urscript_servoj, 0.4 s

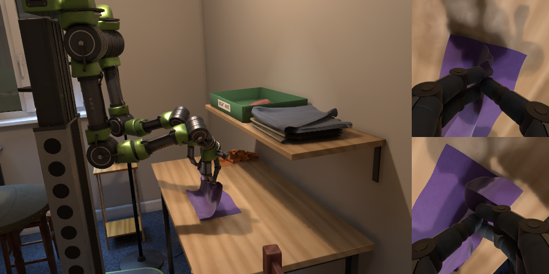R joints 3 -5 111 30 -78 132, 476 -187 146, 1 0 -100, -69 -72 -1, 0, tips 0 -7 146, 12 4 147, -12 3 147. L joints -37 -1 107 -34 -83 -123, 442 24 145, 1 0 -100, 93 38 1, 0, tips 0 8 145, 12 -4 147, -12 -6 147. Torso joints 707. Base. Camera 322 -1433 670, 11 96 -27, 99 -13 -6
servoj([0.0519, -0.0922, 1.9385, 0.5238, -1.3601, 2.2987]) # right
rq_move(255) # right
set_thumb([0.000, -0.007, 0.146]) # right
set_index([0.012, 0.004, 0.147]) # right
set_middle([-0.012, 0.003, 0.147]) # right
servoj([-0.6530, -0.0253, 1.8650, -0.5977, -1.4524, -2.1504]) # left
rq_move(255) # left
set_thumb([0.000, 0.008, 0.145]) # left
set_index([0.012, -0.004, 0.147]) # left
set_middle([-0.012, -0.006, 0.147]) # left
set_torso([0.707])
set_base([0.000, 0.000, 0.0000])

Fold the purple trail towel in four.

servoj([0.0399, -0.0124, 1.7423, 0.5276, -1.2654, 2.2545]) # right
set_thumb([0.000, 0.006, 0.139]) # right
set_index([0.012, -0.007, 0.141]) # right
set_middle([-0.012, -0.009, 0.141]) # right
servoj([-0.5929, 0.0355, 1.6889, -0.5737, -1.3351, -2.1397]) # left
set_thumb([0.000, -0.006, 0.139]) # left
set_index([0.012, 0.007, 0.142]) # left
set_middle([-0.012, 0.006, 0.141]) # left
set_base([0.000, 0.000, 0.0001])
